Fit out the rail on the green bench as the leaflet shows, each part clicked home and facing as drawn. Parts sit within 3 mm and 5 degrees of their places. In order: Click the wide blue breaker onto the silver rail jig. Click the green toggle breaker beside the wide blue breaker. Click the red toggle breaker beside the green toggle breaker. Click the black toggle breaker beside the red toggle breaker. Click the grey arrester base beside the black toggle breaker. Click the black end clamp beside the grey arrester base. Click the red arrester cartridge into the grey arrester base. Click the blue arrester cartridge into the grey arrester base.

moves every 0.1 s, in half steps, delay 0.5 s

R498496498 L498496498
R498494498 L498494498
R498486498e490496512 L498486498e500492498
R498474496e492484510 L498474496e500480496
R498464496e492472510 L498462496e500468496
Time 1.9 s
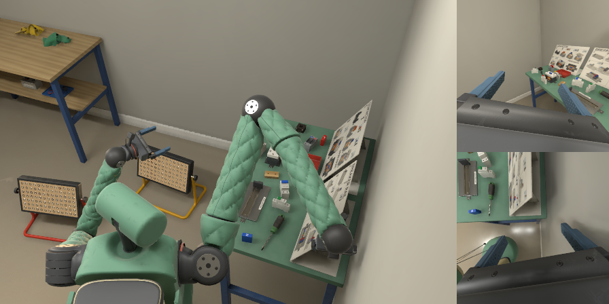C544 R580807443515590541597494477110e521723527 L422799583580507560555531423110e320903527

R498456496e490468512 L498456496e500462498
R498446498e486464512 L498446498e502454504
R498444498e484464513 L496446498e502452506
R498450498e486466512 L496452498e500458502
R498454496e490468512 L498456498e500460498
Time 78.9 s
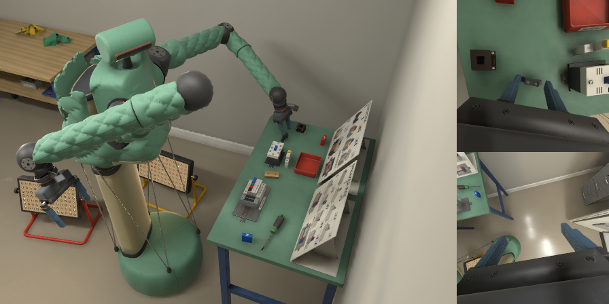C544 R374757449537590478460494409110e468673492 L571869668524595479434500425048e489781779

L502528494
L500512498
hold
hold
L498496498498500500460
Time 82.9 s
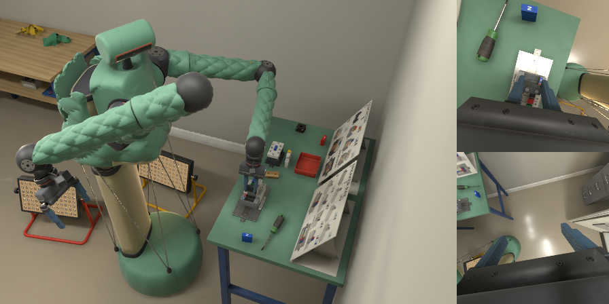C544 R374757449537590478460494409110e468673492 L515856550488595471406500535032e538789693

hold
hold
hold
hold
hold
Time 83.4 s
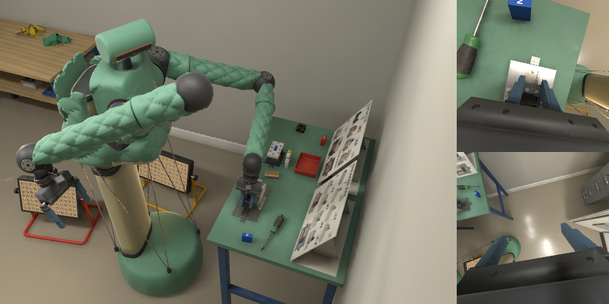C544 R374757449537590478460494409110e468673492 L512873544487595470408500538032e536799684

L500496506
hold
hold
L498498504
hold
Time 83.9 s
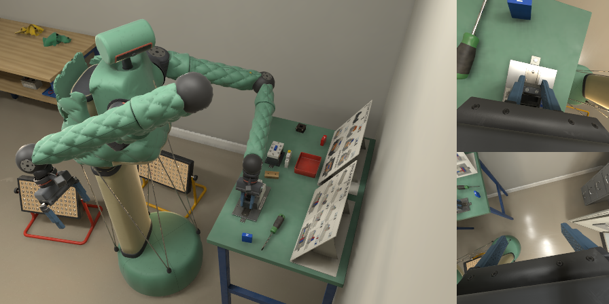C544 R374757449537590478460494409110e468673492 L512873544487595470408500538032e536799684

hold
L498502504500500498500
L500506508
L500510508
L500512506
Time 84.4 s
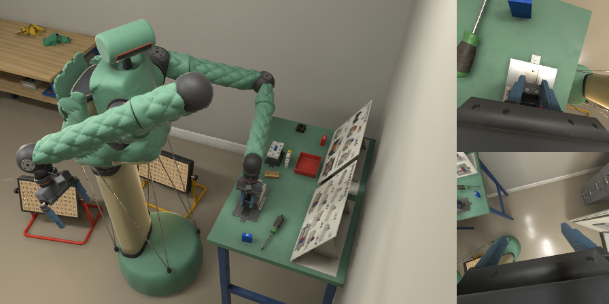C544 R374757449537590478460494409110e468673492 L512873545487595470408500538032e536799685

L498518504502500500500
L498524502
L498532504
L498538504
L498540504
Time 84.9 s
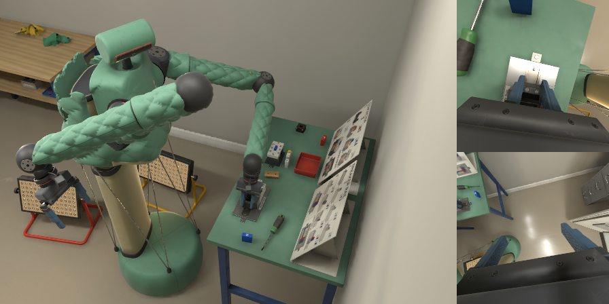C544 R374757449537590478460494409110e468673492 L513875546488595470408500538032e536800685

hold
L498528504
L498516504
L498504504
L498496504
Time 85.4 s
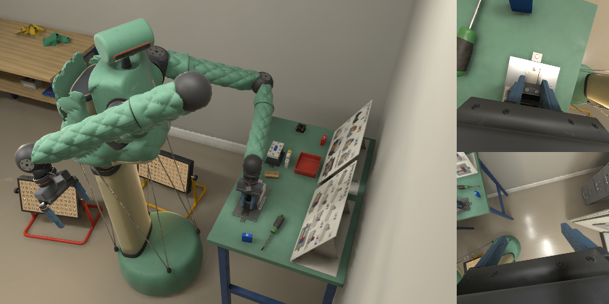C544 R373757449537590478460494409110e468673492 L513876546488595470408500538032e536801685

hold
L498494504
hold
hold
L498496504
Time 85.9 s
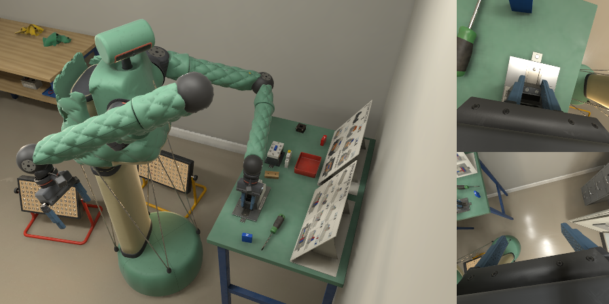C544 R375757449537590478460494409110e468673492 L513876546488595470408500538032e536801685

L498498504500500500516
hold
hold
hold
L498494502
L498472504
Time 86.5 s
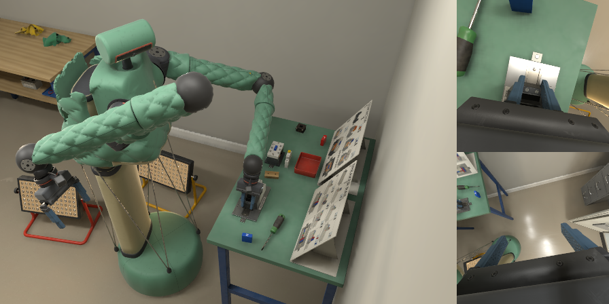C544 R374757449537590478460494409110e468673492 L513876546488595470408500538032e536801685

L504446512500500500518
L519430531500502498500e509456528
L538426551500506496500e508448548
L552440568500514490500e502452562
L560458576500522486500e496460566
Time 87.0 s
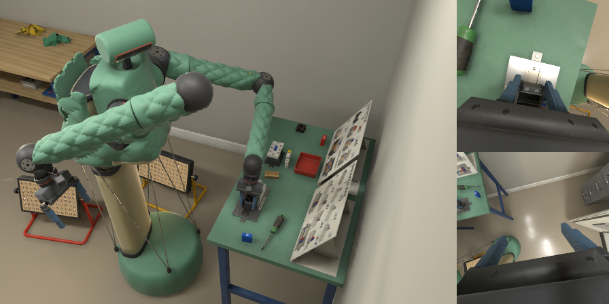C544 R374757449537590478460494409110e468673492 L513875546488595471408500538048e536801685

L562470576499530482500e494460564
L560480572501532482500
L558486568501532480500
L558488568503534480500
L556490568503532480500
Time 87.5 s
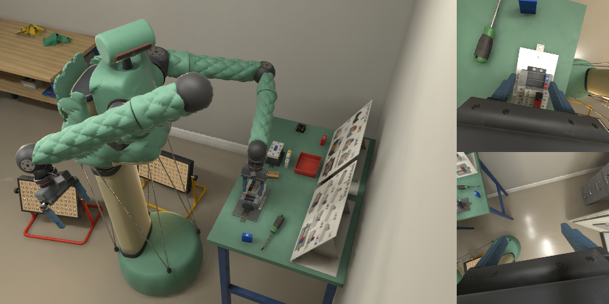C544 R374757449537590478460494409110e468673492 L520860556490595471410504543066e537789696

L558492570503532480500
L558494570503532482500e485476544
L560494570505532482500
L562496572505534480500
L560498570505534482500
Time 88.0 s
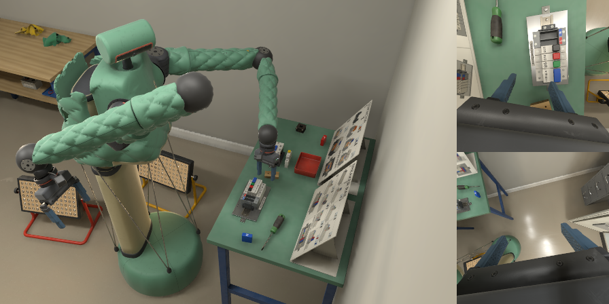C544 R374757449537590478460494409110e467673492 L539855576499596474430519569066e534778716

L558498568507532482500
L560500572507534482500
L562502572507534482500e483484535
L562502572507534484500
L562502572509534484500
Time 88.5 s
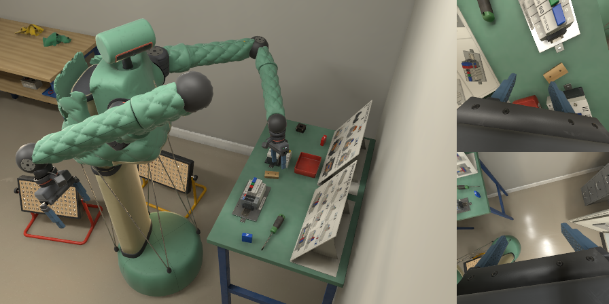C544 R374757449537590478460494409110e467673492 L554854593508597476456525586066e530773728

L560504570509532484500
L562504572509534482500
L562506572509534484500
L560508572509532484500e490494514
L564508572511534484500
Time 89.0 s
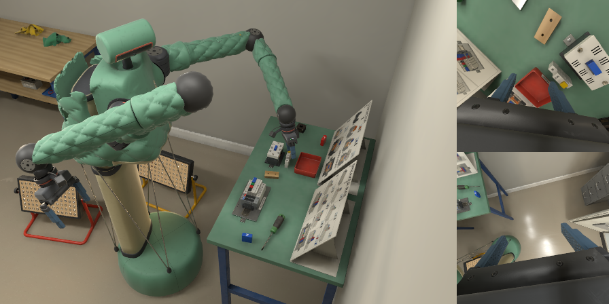C544 R374757449537590478460494409110e467673491 L571855611516596478489524596066e525769739

L564508572511534484500
L564512572512532486500
L566516576510526488500
L571518578510522490500
L568522574506514492500
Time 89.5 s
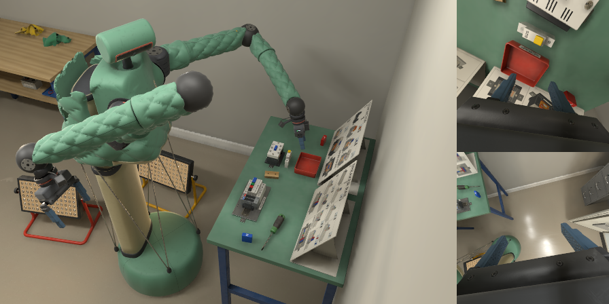C544 R374757449537590478460494409110e467673491 L590857631525595480525514596066e519766749

L564526568e508512490
L546528547500502498500e513516482
L529524529
L512512512
L500504502
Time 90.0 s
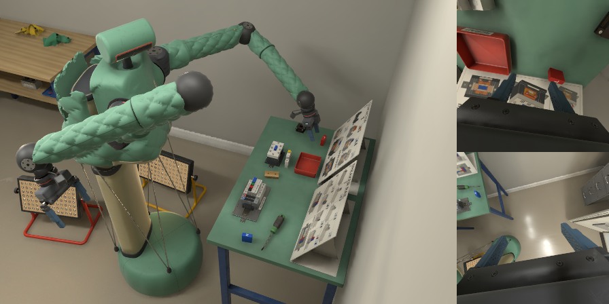C544 R374757449537590478460494409110e467673491 L609862651530593481550501587066e516768753

hold
hold
hold
hold
L498496498
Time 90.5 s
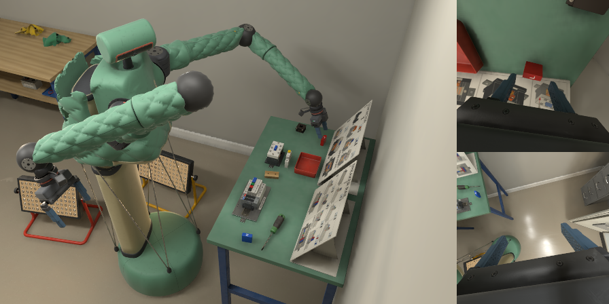C544 R374757449537590478460494409110e467673492 L619869660531593481551501586066e516770753

L498496496
hold
hold
hold
L500522498
L504544496
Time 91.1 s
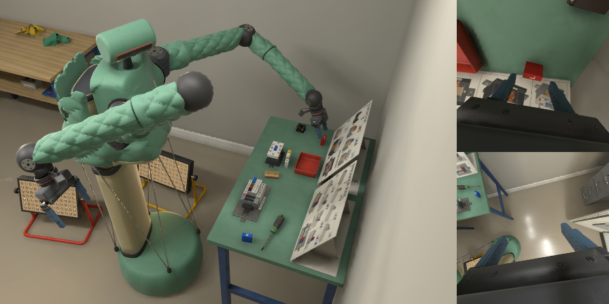C544 R374757449537590478460494409110e467673492 L619869660531593481551500586066e516770752

L504546496
L502532498
L500512500
L498500498
hold
L496496500500502500460
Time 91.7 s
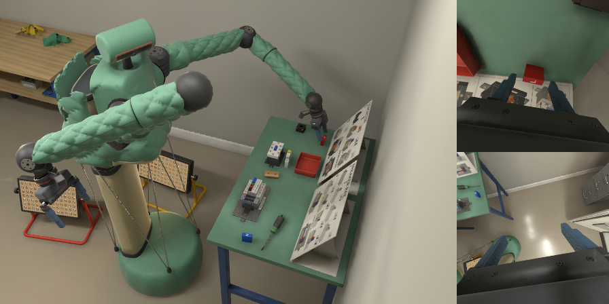C544 R374757449537590478460494409110e467673492 L620873659531593481551500586066e517772750

L498496500500502500460
L498498500500500500460
L498498498500500500490
L498484500502500500490
L498460500502500500490
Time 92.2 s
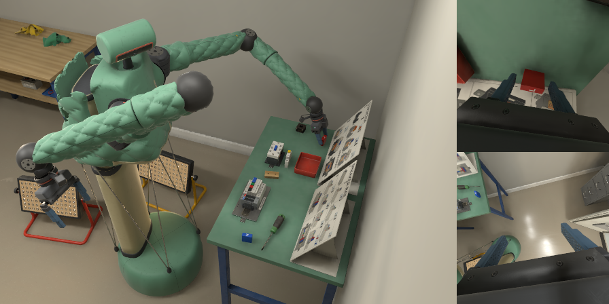C544 R374757449537590478460494409110e467673491 L620878659531593481551500586066e518775749

L490436492500498500500
L477422479498494502500
L461426459498488504500e508470492
Re520510511 L444436442500478506500e513470484
L436452432500470506500e519476475
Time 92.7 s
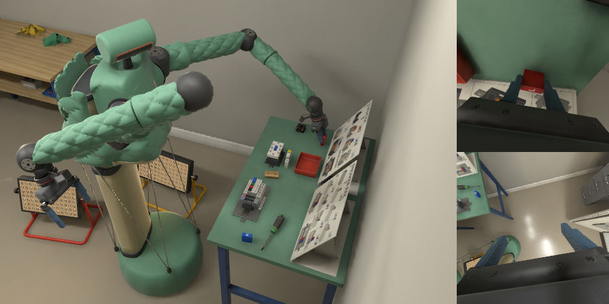C544 R374757449537590478460494409110e467673492 L620876659531593481552500586042e518773750

L434466430498466508500
L436468432498464508500
L432472430498464508500
L430474430498464506500
L430476430498462506500
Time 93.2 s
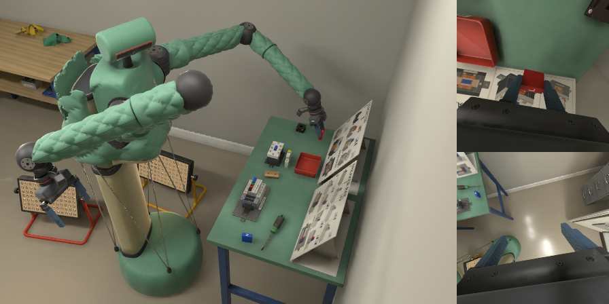C544 R374756449537590478460494409110e467672491 L613860651530594483543502590042e518766751

L430478428498462506500e534494443
L430482428500462506500
L430484430500464506500
L430486430500464504500
L430486430502462502500
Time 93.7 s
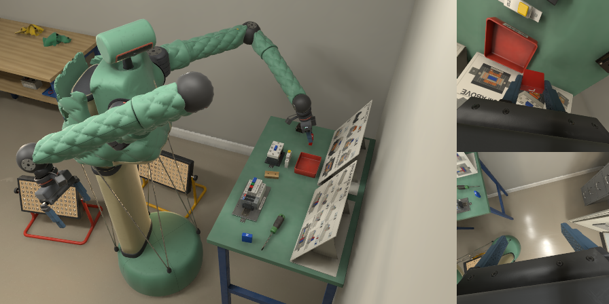C544 R374757449537590478460494409110e468673491 L595853633528596492512505599042e522762744

L430488430502462502500
L430488430502462502500
L428490430504462502500e531508415
Re518510513 L428492430504462502500e531506409
L430492432504464500500
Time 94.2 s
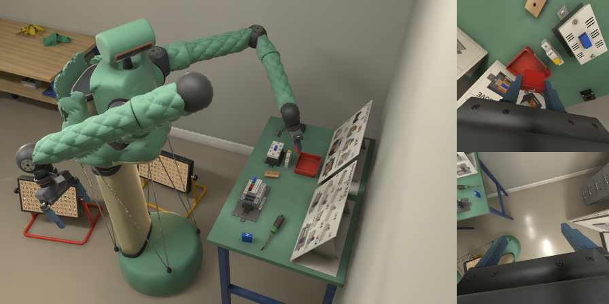C544 R374757449537590478460494409110e468673491 L574848612525597503473504596042e531761727

L428496432506464498500
L430492432506462498500
L430498432506462498500
L430500430506464496500
L428504430506466496500
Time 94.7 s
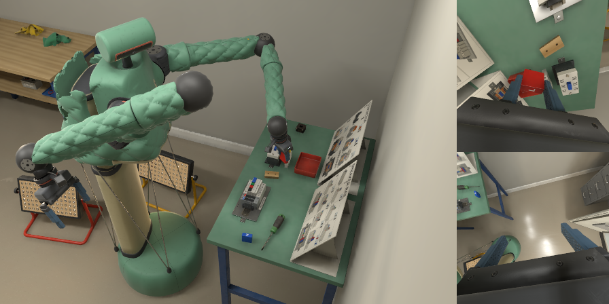C544 R374757449537590478460494409110e467673491 L555846593521597514441501581042e539763705

L426508430506466494500
L424514428506470494500
L426522430504480496500
L438536442502488498500
L459550465
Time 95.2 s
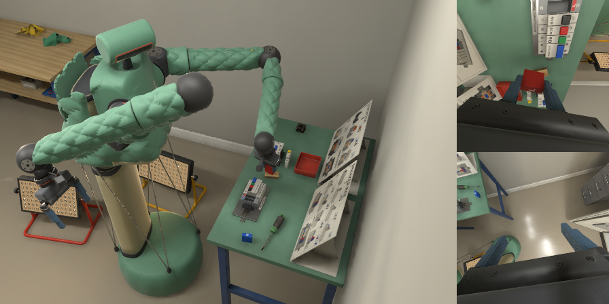C544 R374757449537590478460494409110e468673492 L536846574517595526418499557042e542767679

L478556487500498500500
L492548504
L498532508
L500514506
hold
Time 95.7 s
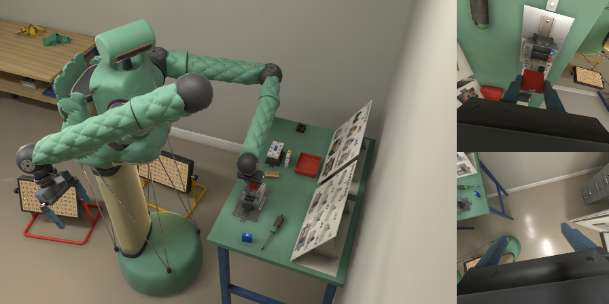C544 R374757449537590478460494409110e468673492 L518853556514593533408500539042e541776656

hold
hold
hold
hold
L500498508
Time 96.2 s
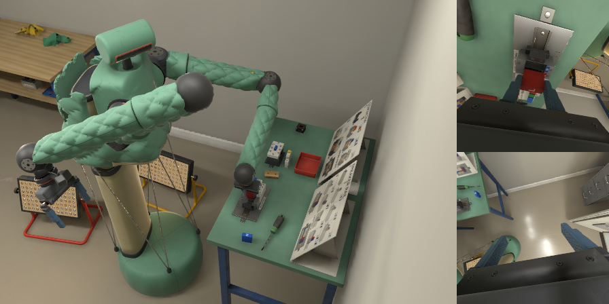C544 R374757449537590478460494409110e468673492 L517863556514593533408500539042e540780656

hold
L498496504
hold
hold
L498500504500498500500
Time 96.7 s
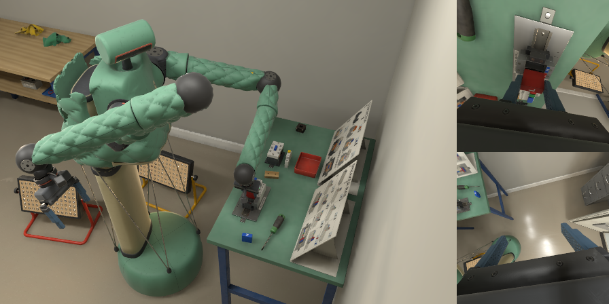C544 R374757449537590478460494409110e468673492 L517863556514593533408500539042e540780656

L500504506
L500510506
L500514504
L498520502
L498524502
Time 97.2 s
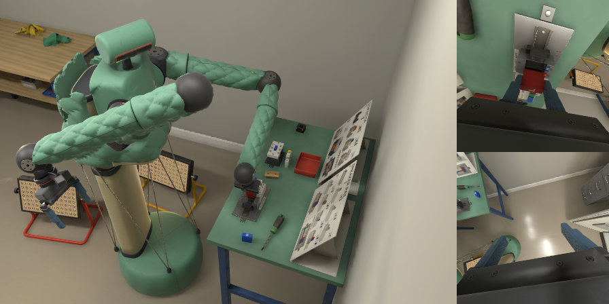C544 R374757449537590478460494409110e468673492 L517863556514593533408500539042e540780656

L498528502
L498532502
L498536502
L498538504
L498540504
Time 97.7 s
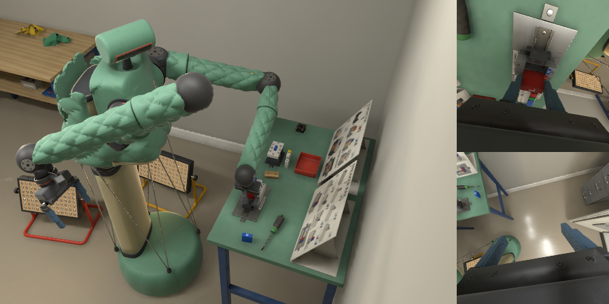C544 R374757449537590478460494409110e468673492 L517867557514593534407500538042e540782656

hold
L498528504
L498514504
L498504504
L498496504
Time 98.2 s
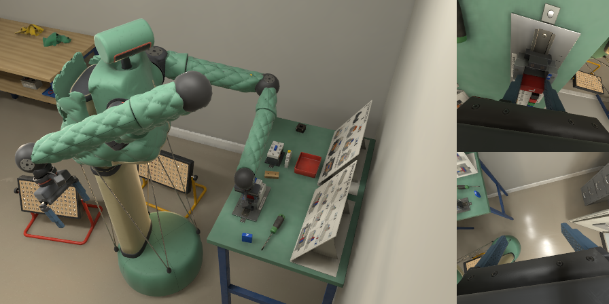C544 R374757449537590478460494409110e468673492 L517869557515593535407500538042e539784655

hold
L498494502
hold
hold
L498496502
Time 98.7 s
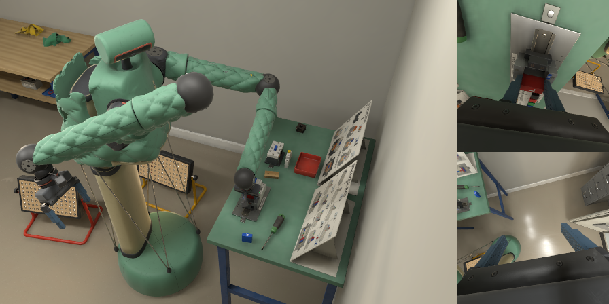C544 R375757449537590478460494409110e469674492 L517869557514593535407500538042e539784655

L498498502500500500516
hold
hold
hold
L498494502
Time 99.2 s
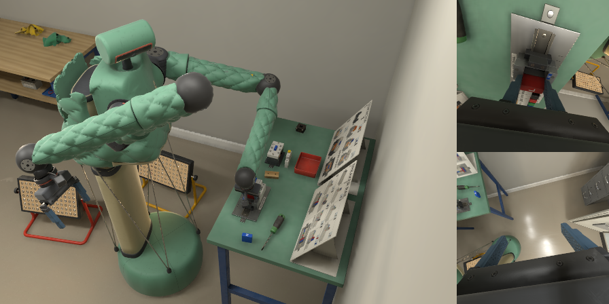C544 R374757449537590478460494409110e468673492 L517869557513593534407500538042e540784656

L496474498
L494454490500500500507
L493450476494500498500
L495460462486500498500
L497476456476498497500
L497488454468498495500
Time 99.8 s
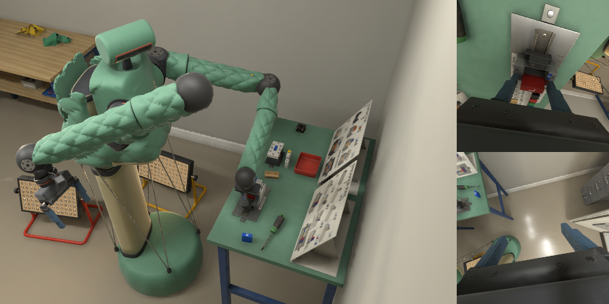C544 R374757449537590478460494409110e468673492 L517869557513593534407500538058e540783656

L497496456462500495500
L497496454460500495500
L496498450462498495500
L494498446462498497500
L492500436462498503500
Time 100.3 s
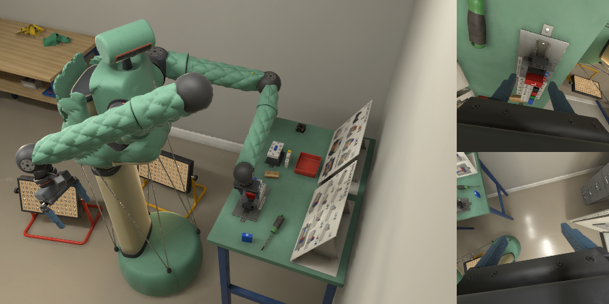C544 R374757449537590478460494409110e468673492 L516859549514596525407504537065e540780655

L490506430462498511500
L490510422469496521500
L487514420479496529500e481556467
L485520420485498530500
L486524428491498526500
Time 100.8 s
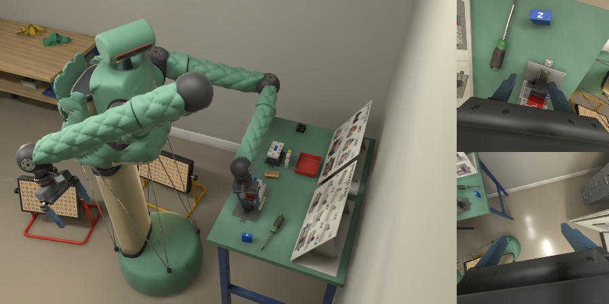C544 R374757449537590478460494409110e468673492 L515859534517598488407520531065e539789661

L488530446495498518500
L493528466
L496516486
L498502498
hold
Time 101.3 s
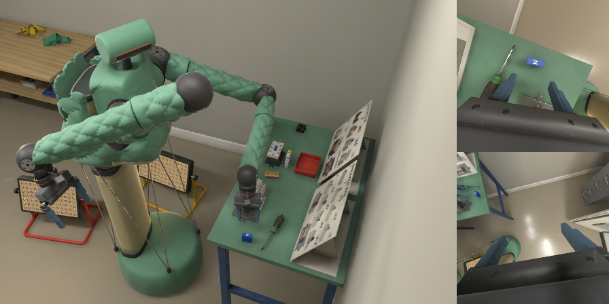C544 R374757449537590478460494409110e468673492 L512864512497595468403505525065e534803653

hold
L498522496
L496546492
L494544494
L496530498
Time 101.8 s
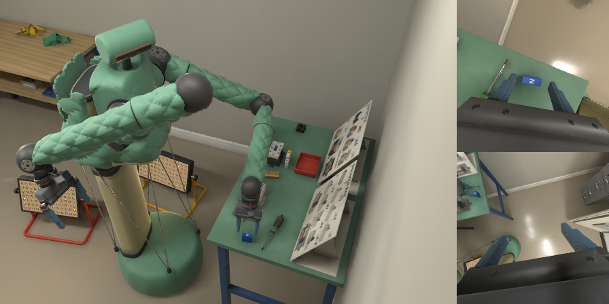C544 R374757449537590478460494409110e468673492 L511869506491594466403500524065e532807649

L498514500
hold
hold
L498496502498500500460
L498496502498500500460
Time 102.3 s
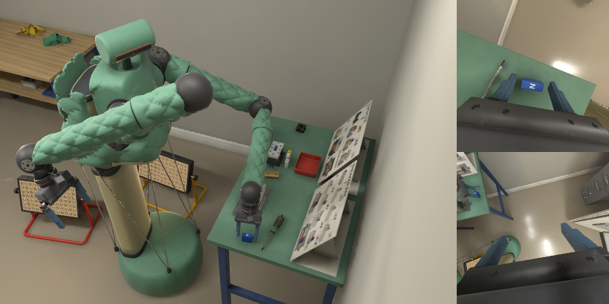C544 R374757449537590478460494409110e468673492 L511877504492594466403500524065e530811647

L498496502500500500460
hold
L498496502500500500460
L498496504500500500490
L498492504500500500490
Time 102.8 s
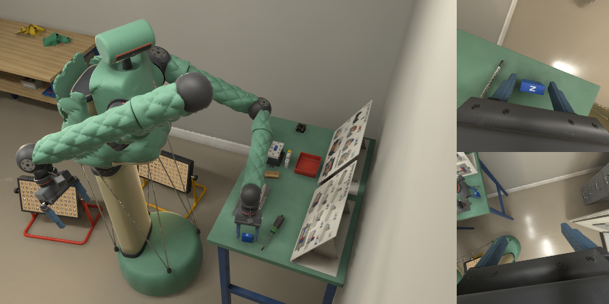C544 R374757449537590478460494409110e468673492 L511878504491594466403500524065e530812647

L498470506500500500490
L500446512500502500500
L501428538500506500500
L500422564500508500500
L503432588500510500500
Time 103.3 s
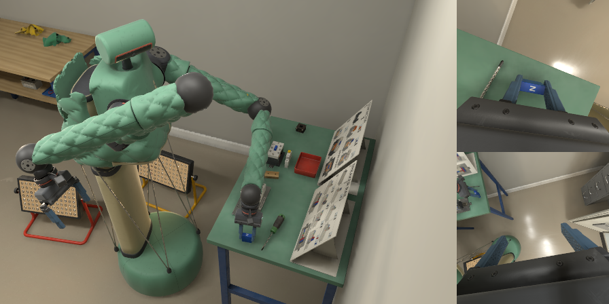C544 R374757449537590478460494409110e468673492 L511878504491594466403500524042e530812648

L503454602500512500500
L506472612500512500500
L506484614502510500500
L506500610502510500500
L505514596500508502500e493498586
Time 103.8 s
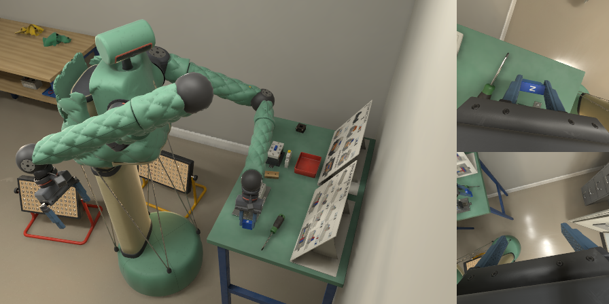C544 R374757449537590478460494409110e468673492 L511861516490594466404500529042e535803659

L504524574e490506566
L504524548
L501516522
hold
L498498502
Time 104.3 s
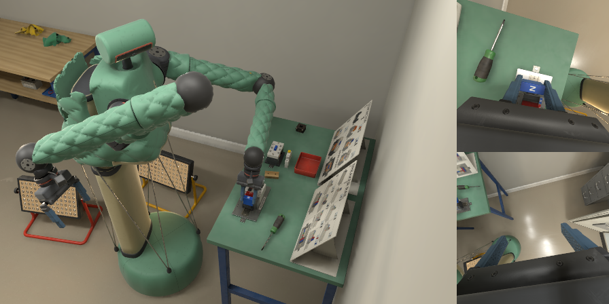C544 R374757449537590478460494409110e468673492 L514859544487594467407500538042e536800687

hold
hold
L500500506
L502504508
L500510506
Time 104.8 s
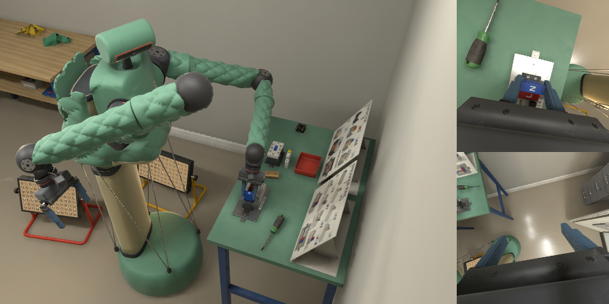C544 R374757449537590478460494409110e468673492 L514863550486594468407500538042e535801693

L498514502
L498520500
L498524502
L498528502500500498500
L498532502
